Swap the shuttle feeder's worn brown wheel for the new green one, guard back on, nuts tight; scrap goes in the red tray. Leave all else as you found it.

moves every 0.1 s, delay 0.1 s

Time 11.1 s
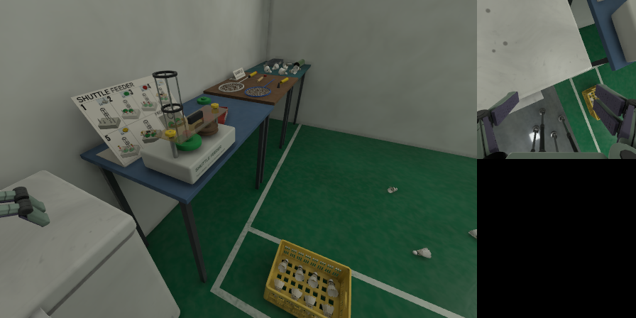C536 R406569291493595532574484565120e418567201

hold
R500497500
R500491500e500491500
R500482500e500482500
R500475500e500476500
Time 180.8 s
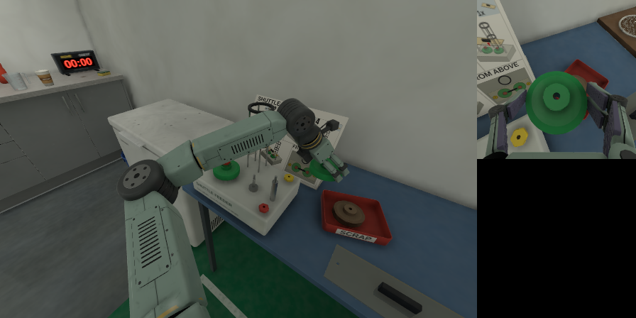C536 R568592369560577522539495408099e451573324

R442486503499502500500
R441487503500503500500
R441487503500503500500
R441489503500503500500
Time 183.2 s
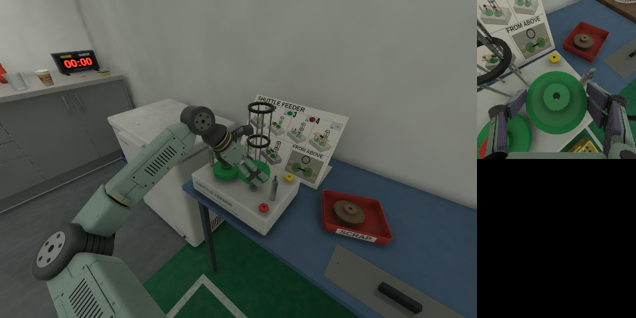C536 R514596369562577517526499404099e423590298

R500505500
R500505500
R500505500
R500505500
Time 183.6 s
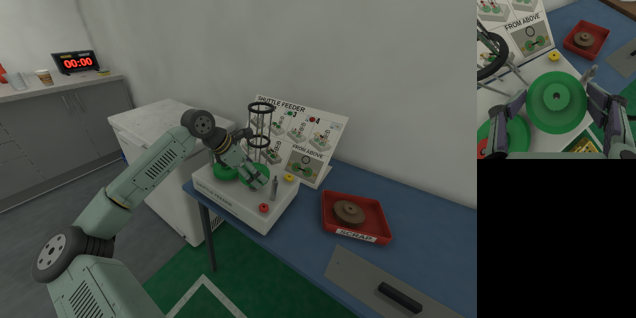C536 R514598369562577516526499404099e423592298

R500505500
R500506500
R500506500
R500505500
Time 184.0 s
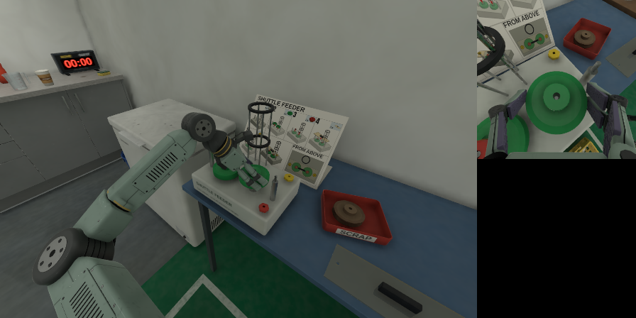C536 R514601369562577517527499404099e423593297

R500505500
R500505500
R500506500
R500505500
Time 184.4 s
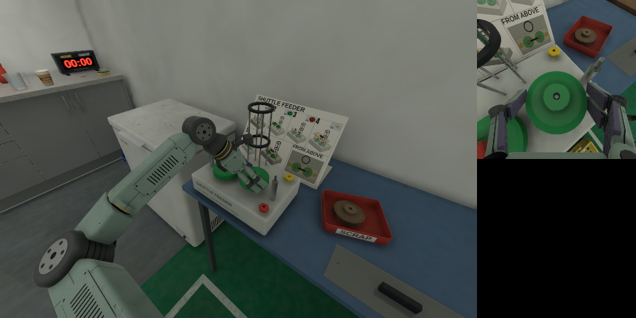C536 R514603369562577517526499404099e422594297

R499505500
R499505500
R500506500
R500506500
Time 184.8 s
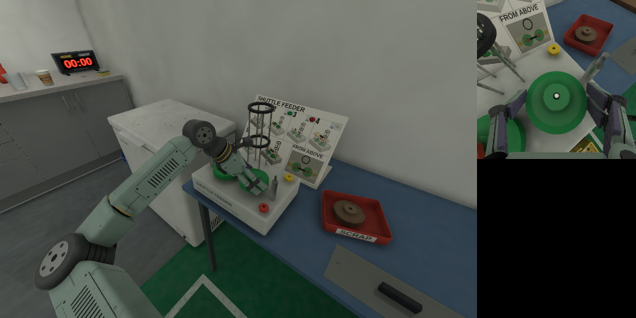C536 R514605369562577517526499404099e422596296

R500505500
R499505500
R499505500
R500504500
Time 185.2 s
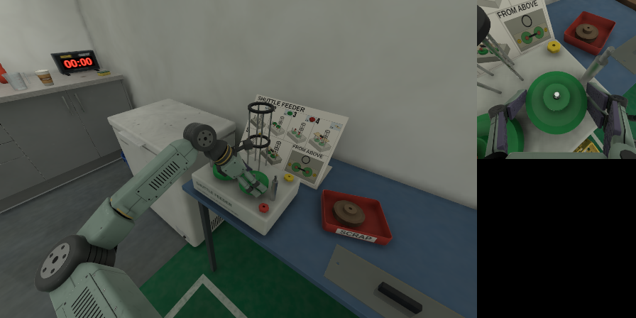C536 R514608369562577516526499404099e422597296

R500503500
hold
R499501500
hold
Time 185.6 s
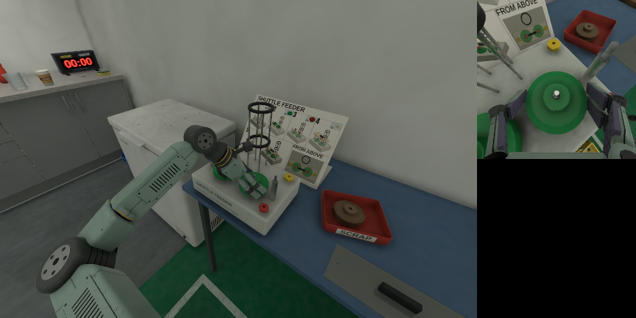C536 R514609369562577517526499404099e422598295

hold
R500501500500500500514
R500501500500500500511
hold
hold
